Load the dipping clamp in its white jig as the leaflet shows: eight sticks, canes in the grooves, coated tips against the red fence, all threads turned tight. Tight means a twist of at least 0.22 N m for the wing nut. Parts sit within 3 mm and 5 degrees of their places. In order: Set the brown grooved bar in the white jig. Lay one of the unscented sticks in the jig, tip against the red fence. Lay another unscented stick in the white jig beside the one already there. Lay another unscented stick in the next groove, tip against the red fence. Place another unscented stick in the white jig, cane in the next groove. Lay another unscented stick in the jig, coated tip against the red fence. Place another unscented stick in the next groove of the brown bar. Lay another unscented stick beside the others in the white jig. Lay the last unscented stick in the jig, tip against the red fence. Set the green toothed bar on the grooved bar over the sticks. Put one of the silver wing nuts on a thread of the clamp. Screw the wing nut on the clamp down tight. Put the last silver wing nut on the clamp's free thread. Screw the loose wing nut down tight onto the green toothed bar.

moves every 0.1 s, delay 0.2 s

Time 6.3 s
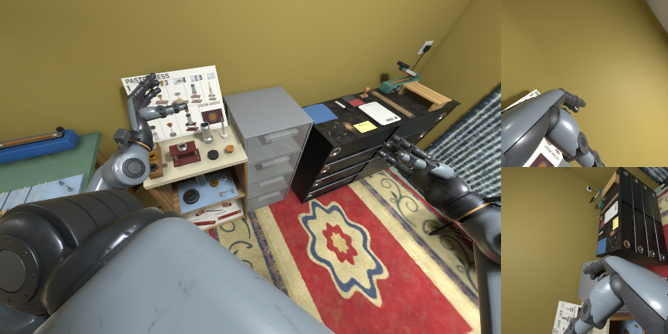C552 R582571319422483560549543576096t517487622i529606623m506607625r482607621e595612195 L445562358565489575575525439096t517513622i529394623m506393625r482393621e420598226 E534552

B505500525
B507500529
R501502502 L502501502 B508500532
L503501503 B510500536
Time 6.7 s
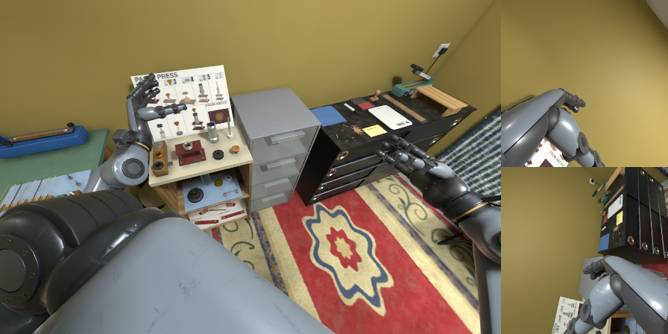C552 R581571319422483560549543576096t517487622i529606623m506607625r482607621e594612194 L444562358565489575575525439096t517513622i529394623m506393625r482393621e418596226 E534552

B511501540
B512501544
L508499502 B512501547
B514501551
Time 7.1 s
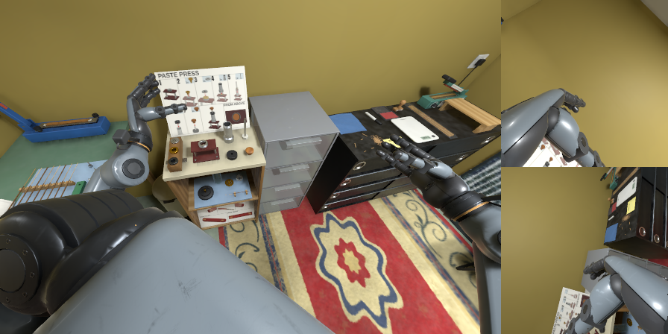C552 R582570319422483560549542576096t517487622i529606623m506607625r482607621e597612194 L445562358565489575575525439096t517513622i529394623m506393625r482393621e421597225 E534552

B515501554
R510506502 B516501558
L512500505 B517502561
R503504502 Le471473498 B517502565
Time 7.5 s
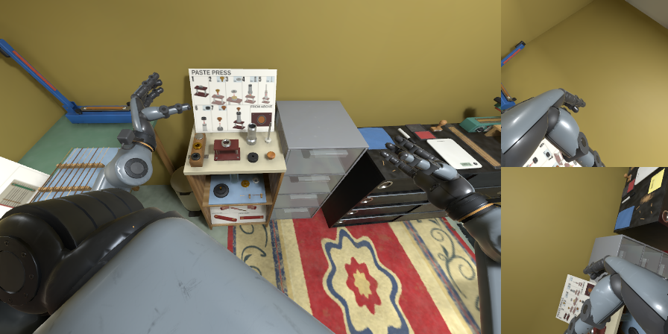C552 R586570320422483560549542576096t517487622i529606623m506607625r482607621e601612195 L449562358565488575575525439096t517513622i529394623m506393625r482393621e429600226 E535552

R500503503 B518502567
B518502568
B519502572
B520503575
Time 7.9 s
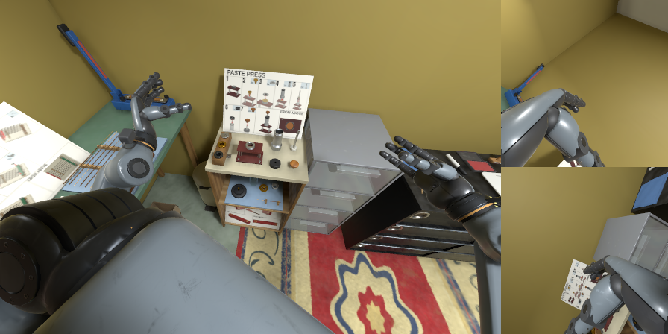C552 R585571320422483560549543576096t517487622i529606623m506607625r482607621e598612195 L448562358565489575575526439096t517513622i529394623m506393625r482393621e428602226 E534552

B521503577
B521503577
B522503581
R489498498500499499500 L491503500e480481500 B522503582
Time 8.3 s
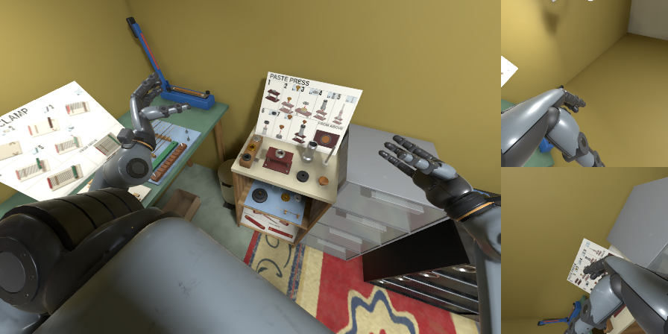C552 R585570320422483560549542576096t517487622i529606623m506607625r482607621e598612194 L448562358565488575575525439096t517513622i529394623m506393625r482393621e427601226 E535552

R477493501 L476506502e491490500 B521503582
L480508504e497495499 B521503583
L496503500e500498498 B522503585
L508498495500499501500e502501498 B522503585
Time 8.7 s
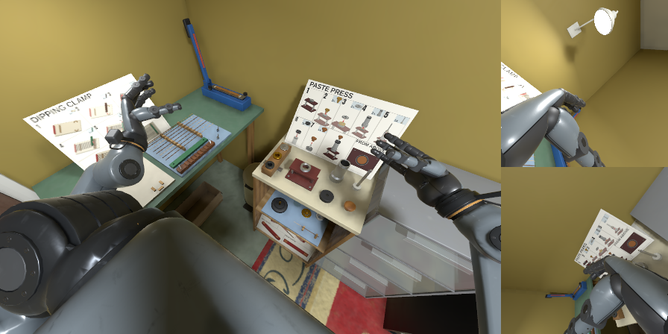C552 R576571320421483559548543576096t517487622i529606623m506607625r482607621e589612195 L439561359565489575575525439096t517513622i529394623m506393625r482393621e409592225 E534552

Le504503499 B522503583
B522503583
B522503585
B521503585
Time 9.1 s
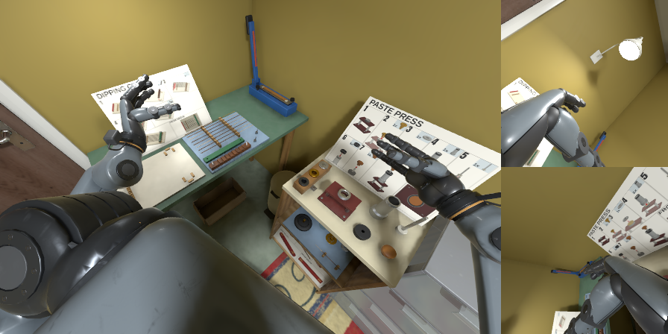C552 R577571318422483560548543576096t517487622i529606623m506607625r482607621e589612191 L440562357564490576575525439096t517513622i529394623m506393625r482393621e408590221 E534552

B521503584
B521503582
L503495478 B521502582
B520502580
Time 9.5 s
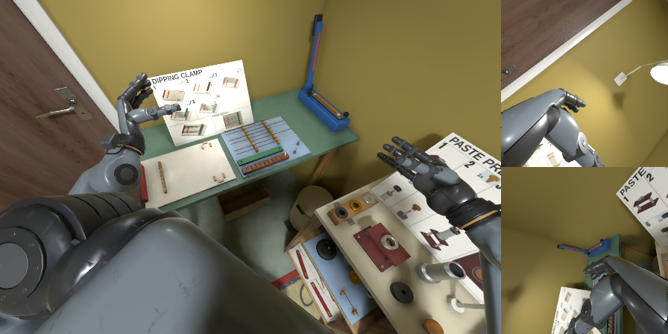C554 R579570311421485560549544575096t517487622i529606623m506607625r482607621e592611177 L443563350564490576576524439096t517513622i529394623m506393625r482393621e415586206 E535552

L496506495 B520502581
B519502582
L495507501 B519502578
R500502499 B519501576
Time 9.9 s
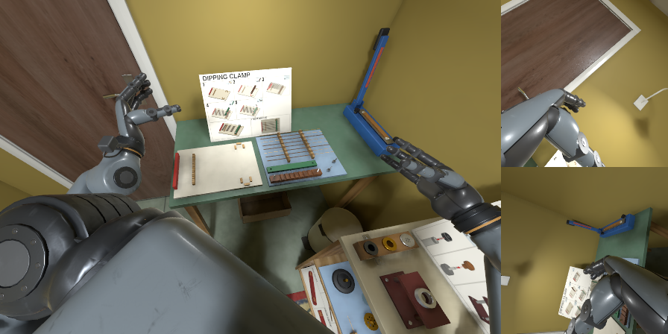C553 R579570311422483560549542576096t517487622i529606623m506607625r482607621e590611181 L443561350564489576576525440096t517513622i529394623m506393625r482393621e412583210 E534552

B518501573
B517501572
L499501490 B516501570
B516501566
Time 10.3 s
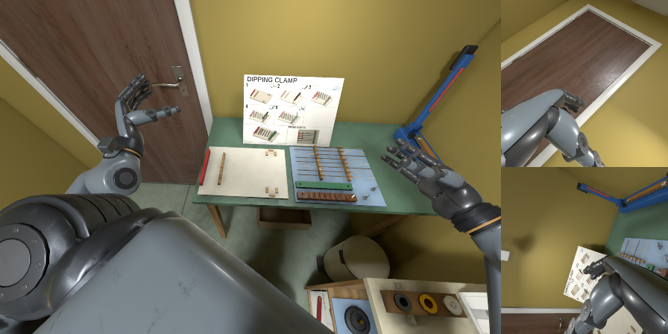C554 R580570310421484560549543576096t517487622i529606623m506607625r482607621e591611177 L443562349564490576576525439096t517513622i529394623m506393625r482393621e413582206 E535552

L481510508 B516500562
L475513510 B515500559
L480509503499498499500 B513500555
L489501492e521541510 B512500553
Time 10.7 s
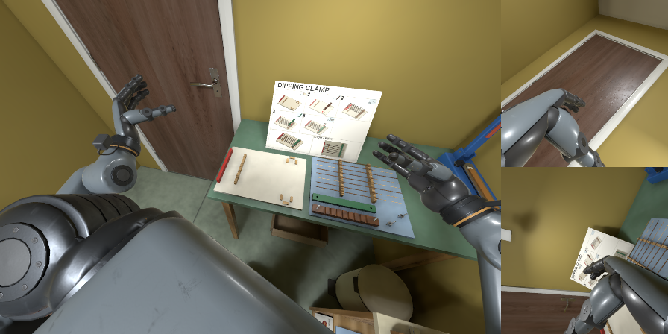C552 R572570315422482559548543577096t517487622i529606623m506607625r482607621e582611189 L436560354565490575575526439096t517513622i529394623m506393625r482393621e397579217 E534552

Le517535511 B512500548
Le516534510 B511500542
R501502500 B510500538
L489508500 B509500534
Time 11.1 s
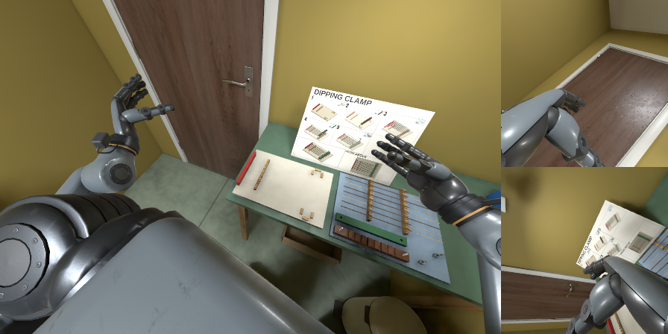C553 R573569315421483559549543576096t517487622i529606623m506607625r482607621e586610187 L437560353564490576576525440096t517513622i529394623m506393625r482393621e402580216 E535552

B508500531
B507500526
B505500522
B504500517
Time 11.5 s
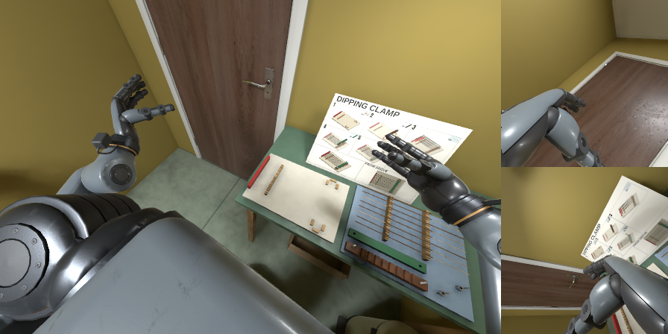C553 R573570314421483560549543576096t517487622i529606623m506607625r482607621e587610185 L437561353564490576576524440096t517513622i529394623m506393625r482393621e403580214 E535552

R499501499 L493505497 B503500513
B502500508
R499500497
hold
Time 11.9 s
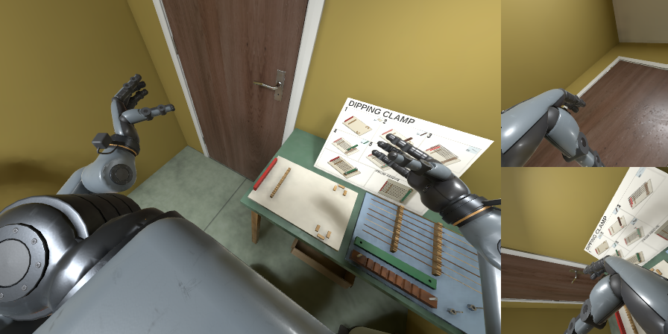C553 R573570315421483560548543576096t517487622i529606623m506607625r482607621e586610186 L437561353564490576576525440096t517513622i529394623m506393625r482393621e403581215 E534552

hold
hold
L492504496
hold
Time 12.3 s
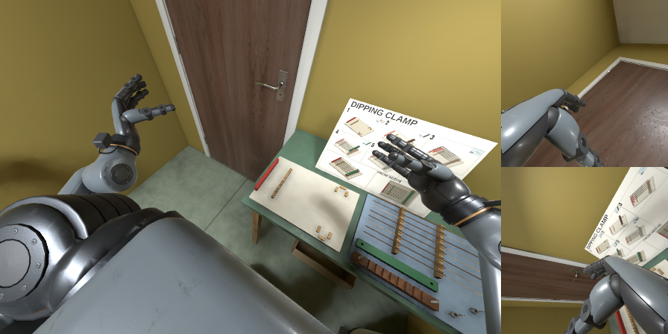C553 R573570314421483560548543576096t517487622i529606623m506607625r482607621e586610186 L437561353564490576576525440096t517513622i529394623m506393625r482393621e403581215 E534552

hold
R500500498
hold
hold
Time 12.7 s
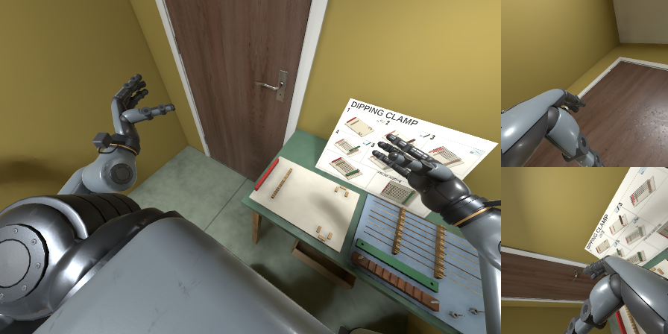C553 R573570314421483560549543576096t517487622i529606623m506607625r482607621e586610186 L437561353564490576576525440096t517513622i529394623m506393625r482393621e403581215 E534552

R498500499 E499500
E484497
E455491
E422485
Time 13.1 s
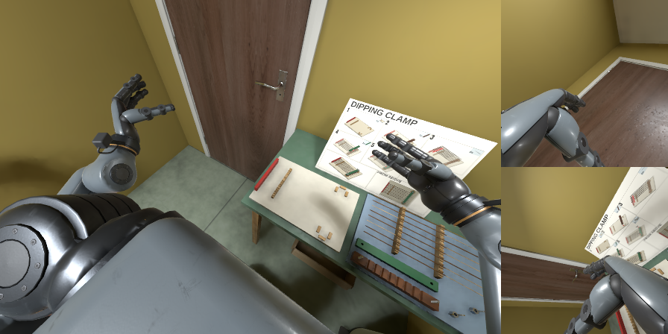C553 R573569315421483559548543576096t517487622i529606623m506607625r482607621e586610186 L437561353564490577576525440096t517513622i529394623m506393625r482393621e403581214 E534552

R500501498 E398481
E393480
E407482
E439488
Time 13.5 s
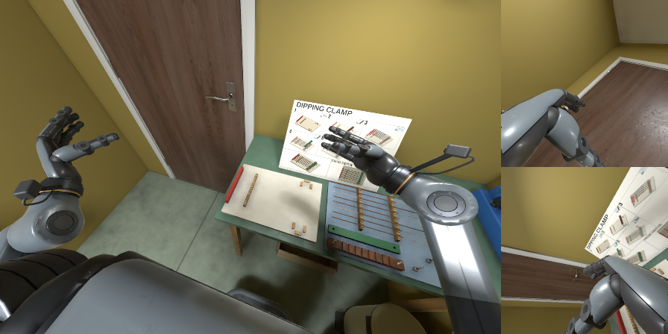C549 R543571333406483531521543588096t517487622i529606623m506607625r482607621e596611215 L401562325536490593591525468096t517513622i529394623m506393625r482393621e413582183 E516549

hold
hold
hold
hold
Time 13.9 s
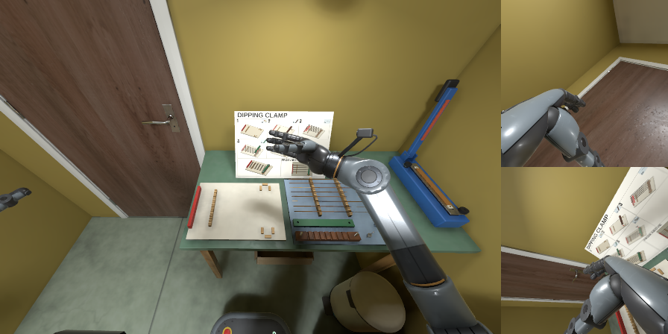C546 R514572339402483505497543590096t517487622i529606623m506607625r482607621e597612240 L380563295510490599597525493096t517513622i529394623m506393625r482393621e429583161 E500546

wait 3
B493500500
B483500500
L497503489 B477500501
B483500501
